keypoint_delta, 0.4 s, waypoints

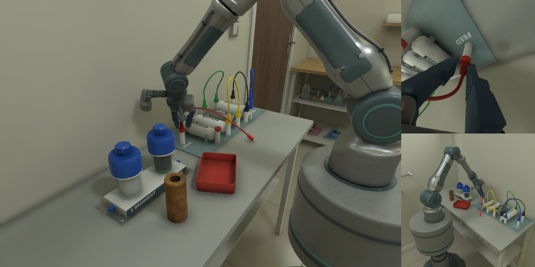R -86 412 879, -2 87 50, -100 0 -3, 25. Base. Camera 508, 0 46 89, 100 0 0

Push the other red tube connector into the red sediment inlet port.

R514489475519503497473504487 B500500500
